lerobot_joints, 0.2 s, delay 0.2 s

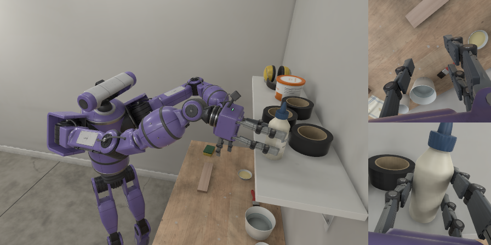R joints 115 5 -26 39 -145 45 20, 764 302 697, 81 57 -14, 58 -82 0, 56. L joints 127 121 -114 113 -79 91 -146, 343 496 306, 0 0 -100, -35 94 0, 60. Torso joints 537. Camera 1105 -213 1064, -74 45 -50, 52 85 0
{"right_j1.pos": 115.4, "right_j2.pos": 5.0, "right_j3.pos": -26.3, "right_j4.pos": 39.0, "right_j5.pos": -145.3, "right_j6.pos": 45.1, "right_j7.pos": 20.1, "right_grip.pos": 44, "left_j1.pos": 126.8, "left_j2.pos": 121.3, "left_j3.pos": -113.8, "left_j4.pos": 113.0, "left_j5.pos": -78.5, "left_j6.pos": 90.6, "left_j7.pos": -145.7, "left_grip.pos": 47, "t1.pos": 537.0}

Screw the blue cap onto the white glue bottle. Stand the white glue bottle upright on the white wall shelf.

{"right_j1.pos": 115.3, "right_j2.pos": 4.9, "right_j3.pos": -26.4, "right_j4.pos": 39.1, "right_j5.pos": -145.3, "right_j6.pos": 45.1, "right_j7.pos": 20.2, "right_grip.pos": 65, "left_j1.pos": 126.8, "left_j2.pos": 121.4, "left_j3.pos": -113.7, "left_j4.pos": 113.0, "left_j5.pos": -78.5, "left_j6.pos": 90.7, "left_j7.pos": -145.7, "left_grip.pos": 47, "t1.pos": 536.9}
